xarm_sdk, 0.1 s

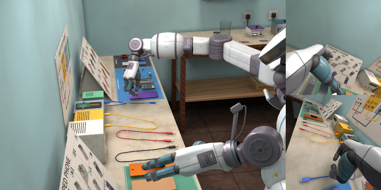R 799 -525 78, -11 4 -99, 37 93 0, 5, tips 24 40 134, 26 76 135, 9 54 93. L 530 411 322, 52 -63 -57, -77 -64 0, 119, tips 21 14 152, 30 -130 154, 6 -130 154. Base. Camera 466 1207 891, 15 -89 -42, -99 -15 -3
right.set_servo_cartesian([799.3, -525.2, 77.9, 180.0, -6.8, 158.3])
right.set_gripper_position(36)
right.move_thumb(24.3, 39.8, 133.5)
right.move_index(26.4, 76.4, 135.4)
right.move_middle(8.7, 54.0, 93.0)
left.set_servo_cartesian([529.9, 410.5, 322.0, 179.7, -55.1, -50.1])
left.set_gripper_position(850)
left.move_thumb(21.4, 13.5, 151.9)
left.move_index(29.9, -129.6, 153.6)
left.move_middle(5.8, -130.1, 154.5)
base.move(0.0, 0.0, 0.0)

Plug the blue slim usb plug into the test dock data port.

right.set_servo_cartesian([786.1, -530.9, 76.0, 180.2, -8.6, 173.8])
right.set_gripper_position(39)
right.move_thumb(24.4, 39.9, 133.5)
right.move_index(26.4, 76.3, 135.5)
right.move_middle(8.7, 54.2, 92.5)
left.set_servo_cartesian([529.9, 410.5, 322.0, 179.7, -55.1, -50.2])
